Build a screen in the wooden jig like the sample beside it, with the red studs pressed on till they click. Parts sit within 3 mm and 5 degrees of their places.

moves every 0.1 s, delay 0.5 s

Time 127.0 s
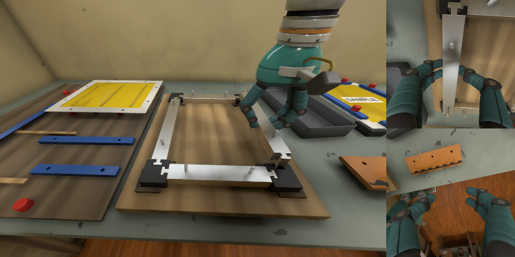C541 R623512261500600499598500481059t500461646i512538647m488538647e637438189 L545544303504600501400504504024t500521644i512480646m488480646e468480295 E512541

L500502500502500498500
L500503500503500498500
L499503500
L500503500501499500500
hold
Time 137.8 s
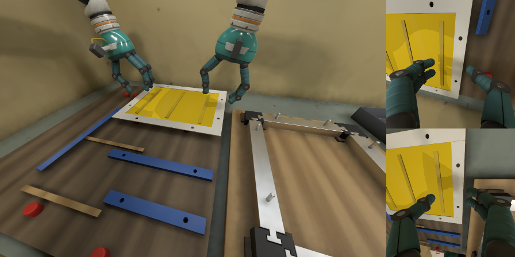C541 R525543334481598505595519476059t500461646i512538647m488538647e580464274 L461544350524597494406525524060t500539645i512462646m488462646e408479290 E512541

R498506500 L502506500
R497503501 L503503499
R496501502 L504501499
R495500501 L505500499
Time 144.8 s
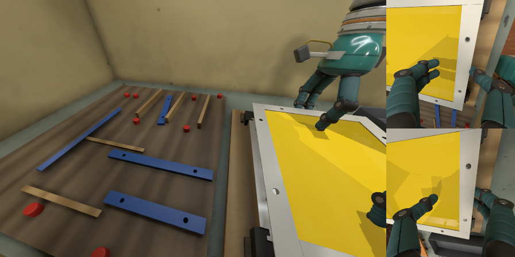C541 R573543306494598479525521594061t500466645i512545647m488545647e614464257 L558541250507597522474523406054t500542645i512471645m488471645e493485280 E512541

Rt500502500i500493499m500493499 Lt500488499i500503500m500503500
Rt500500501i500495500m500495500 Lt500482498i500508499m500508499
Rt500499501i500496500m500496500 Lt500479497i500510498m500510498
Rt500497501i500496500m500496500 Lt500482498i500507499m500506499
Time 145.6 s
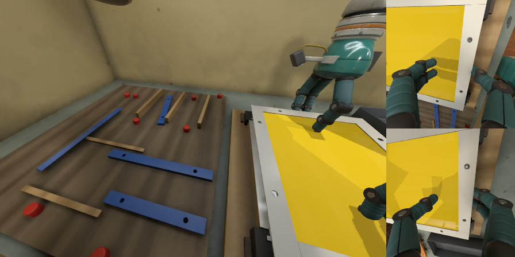C541 R572544307494597478524523594058t500467644i512542647m488542647e612465258 L558543251506598521476522406061t500545646i512467646m488467646e493486280 E512541

R501500497502500499500t500507499i500488499m500488499 Lt500496500
R501501497 L500501504t500496499i500496500m500497500
R501503498t500506499i500490499m500490499 L500501503t500493499i500499500m500499500
R500505498501500500500t500504499i500492499m500492499 L500502503t500489499i500502500m500502500
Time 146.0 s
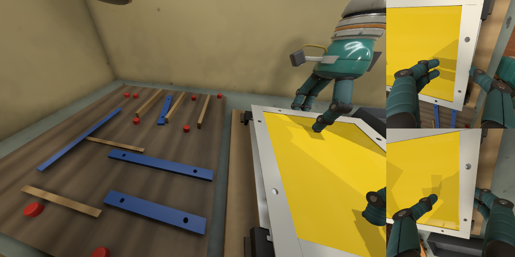C541 R572544307494597478524523594061t500466645i512544647m488544647e612465258 L559543251506597522476522406055t500542646i512471646m488470645e493486280 E512541

R500505498t500502500i500494499m500494499 L500502504t500484499i500506499m500506499
R500505498t500500501i500495500m500495500 L501502504t500482498i500508499m500508499
Rt500499501i500496500m500496500 Li500506499
Rt500498501i500496500m500496500 Lt500487499i500502500m500502500
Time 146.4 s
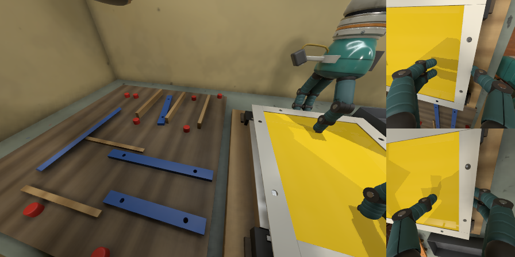C541 R573544306494598479524522594060t500465645i512542647m488542647e613465258 L558543251507597521475522406063t500546646i512465646m488465646e492486280 E512541

Rt500497501i500496500m500496500 L500500505t500490499i500499500m500499500
Lt500492500i500497501m500497501
Lt500494500i500496501m500496501
Rt500499501i500495500 Lt500495500i500496501
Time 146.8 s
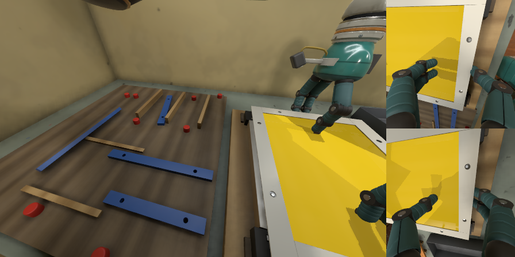C541 R572545306494597478524522594059t500466644i512542647m488542647e613466258 L558544251507597521475522406059t500544646i512468646m488468646e492486280 E512541

R501503498m500495499 Li500496500m500496500
Rt500502500i500493500m500493500 Li500498500m500498500
Lt500491499i500501500m500501500
Lt500488499i500504500m500504500
L500499503t500489499i500503500m500503500
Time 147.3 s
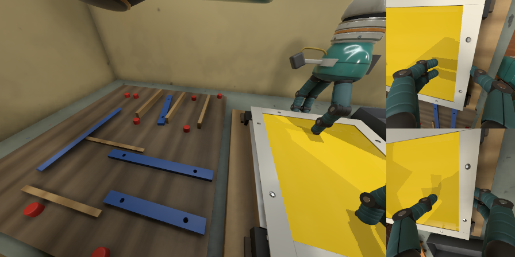C541 R572546306494598479524522594060t500465645i512543647m488543647e613466258 L558544251507597522475523406060t500544646i512468646m488468646e492487280 E512541

R501503500t500499500i500496499m500496499 L500501501t500492499i500499500m500499500
R502503502t500495501i500498500m500498500 L500501500t500496500i500495500m500495500
R502503504t500494501i500499500m500499500 L499501499t500498500i500493500m500493500
R502503505t500495500 L499501499t500499500i500494500m500494500
R502503504t500496500i500502500m500502500 L499501498
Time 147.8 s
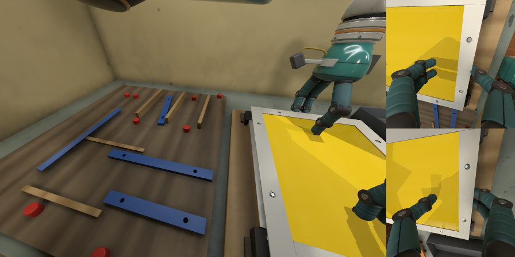C541 R572546307494598479524522594061t500464645i512542647m488542647e613466258 L558544251506598521475522406063t500545646i512465646m488465646e492487280 E512541

R502504503 L499501497
R502503503t500499500i500501500m500501500 L499502497
R501504503t500501500 L500503498
R501505502t500501500 L500505498
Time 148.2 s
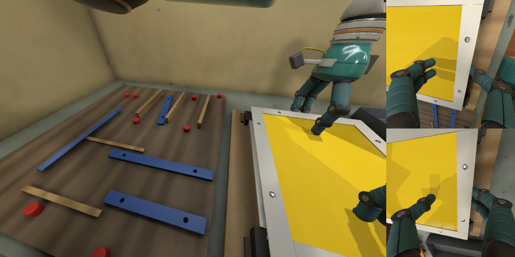C541 R573546308494598479524522594062t500461646i512540647m488540647e612466258 L558545251507597522476523406064t500543645i512462646m488462646e492487279 E512541

R501506502 L500506498
R500507501 L499506498
R500506501e498500502 L500505499
R500504500 L500503500
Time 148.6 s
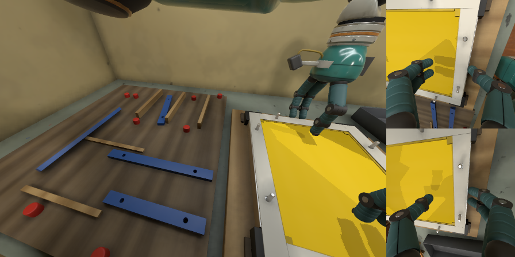C541 R573547309494598479524521595067t500457646i512541647m488541647e611467259 L558545249506597522476523406066t500542645i512459646m488459646e492488279 E512541

R500500501 L500500500
R500496501 L500495500
R500490501 L500490499
R501485501 L499485499
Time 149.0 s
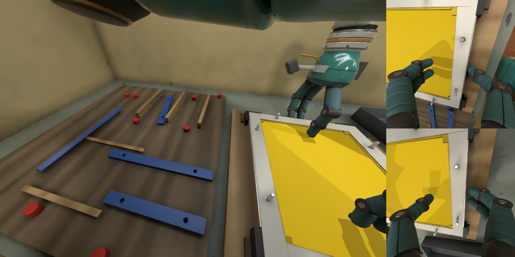C541 R574550310494598479524521595066t500458646i512541647m488541647e610469259 L557548249506597522476522406066t500542645i512459646m488459646e493489278 E512541

R501484501 L499484498
R500487501 L500487499
R500491501 L500491499
hold
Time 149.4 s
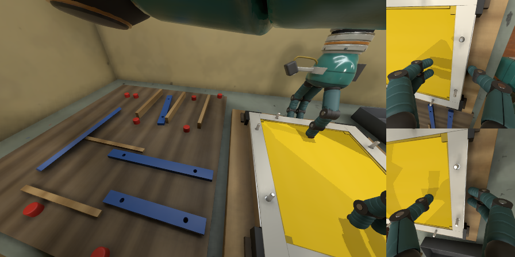C541 R574550310494598479524522595066t500458646i512541647m488541647e610468260 L558547248506597521476522406066t500542645i512459646m488459646e493489279 E512541

hold
hold
Lt500501501i500499501m500499501
Lt500509502i500492502m500492502
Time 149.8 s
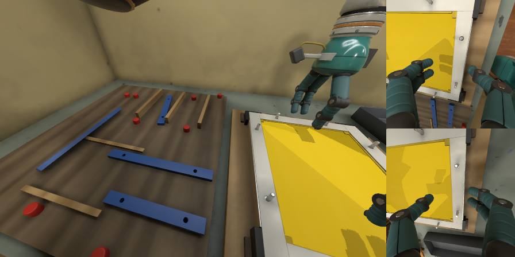C541 R574544311495598480524521595066t500458646i512541647m488541647e611465259 L557541248507597522476523406066t500542645i512459646m488459646e493486279 E512541

Lt500518503i500483503m500480503
Lt500527500i500474500m500477501
Lt500524498i500476498m500477498
Lt500514497i500484497m500485497
Lt500507498
hold
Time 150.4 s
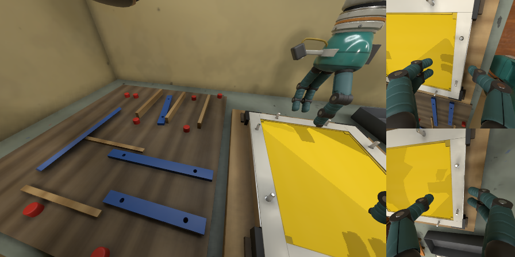C541 R574543311494598479524521595066t500458646i512541647m488541647e611464259 L557540248506597522476523406071t500545646i512456647m488456647e493486279 E512541

hold
Li500499500m500499500
R501498498500501500500t500502500i500499500m500499500 L499497502t500491500i500508500m500508500
R504495495500504500500t500509499i500494499m500494499 L497491507t500487500i500513500m500513500
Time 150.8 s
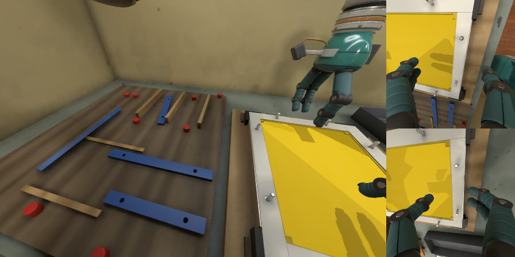C541 R574543311494598479524521595066t500458646i512541647m488541647e611464259 L557540248506597522476523406126t500572646i512429647m488430647e493486279 E512541

R512490488502511499500t500502500i500498500m500498500 L490488516499500500500t500488500i500512500
R523484477503520498500t500510499i500492500m500492500 L480490529497500501500t500491500i500511500m500511500
R533478467504528498500t500498500i500500501m500500501 L469494540496499501500t500494500i500512500m500512500e459495528
R539473461504534498500i500501500m500501500 L460498544496499501500t500494500i500512500m500512500
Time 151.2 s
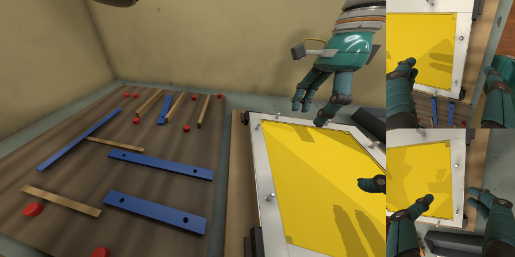C541 R574543311494598479524521595066t500458646i512541647m488541647e611464259 L557540248506597522476522406126t500575645i512426646m488426646e493486279 E512541

R540471458503537497500 L452500541495499502500t500494500i500511500m500511500
R540469457503537497500 L446500533495499502500t500493500i500512495m500512495
R541469458502537496500 L441500524495499502500t500492499i500512490m500512490
R541470458502537495500 L438500514495500502500t500492500i500513485m500513485
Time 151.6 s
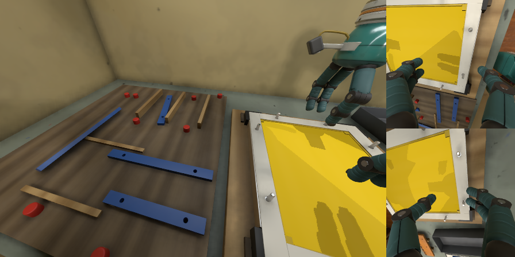C541 R579538305493598483540518590057t500464645i512537646m488537646e618460252 L553536255506598520476521405104t500561646i512441647m488440647e487485284 E512541

R540473459501536495500 L438500505495500502500t500491496i500511488m500511488
R538477460500535495500 L440500496495499502500t500491492i500510493m500510493
R534483465500531496500 L448501491496499502500t500491490i500509498m500509498e450497495
R527489473500525497500 L459504490497499502500t500488488i500505500m500505500e461497494
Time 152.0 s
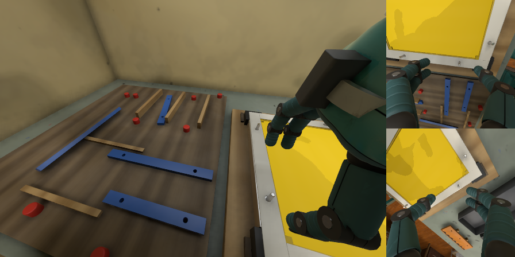C541 R596526288491599493580511559059t500462645i512538647m488538646e634450227 L533536271504599513477514404082t500554646i512455646m488455646e463484295 E512541

R519494481499517498500 L472506491t500489491i500503500m500504500
R511499489498509498500 L485508494498500501500t500491495
R506500496499504499500 L494506498t500494498i500501500m500501500
L498504500t500501502
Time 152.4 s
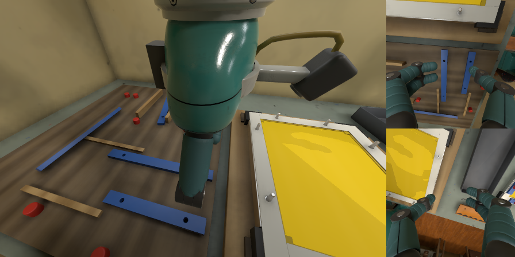C541 R613514271496600500600504509059t500461645i512538646m488538646e638441201 L506536274503600506477506403055t500542642i512471631m488471631e436485297 E512541

Lt500497500
hold
hold
B500499500
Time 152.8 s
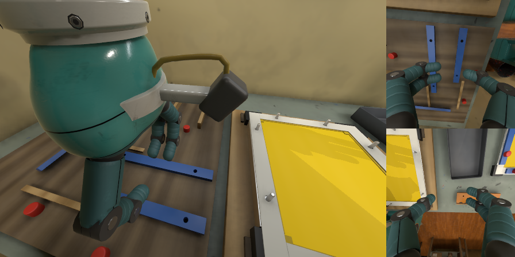C541 R622511262500600500598500482060t500461645i512538646m488538646e638439190 L493538270501600503478503403036t500529630i512476631m488477631e423485294 E512541

B499496499
B498492499
R501500499 B496487498
B495482498
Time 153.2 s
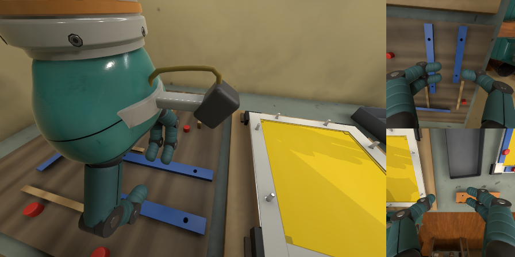C541 R623511262500600499598500481060t500461645i512538646m488538646e638439190 L493539270501600502477502403032t500526630i512477631m488477631e422486294 E512541

B494477497
B493474497
B492471496
B491468496
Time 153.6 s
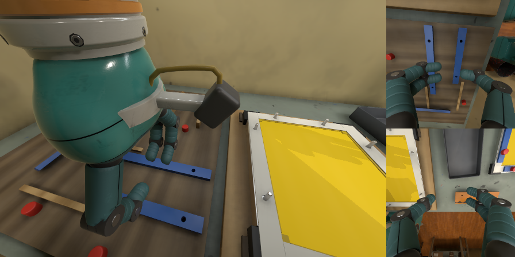C541 R623511262500600499598500481060t500461645i512538646m488538646e638439190 L493539270501600502477502403031t500525630i512477631m488477631e423486294 E512541

B490465496
B490464496
B489463495
B489462495
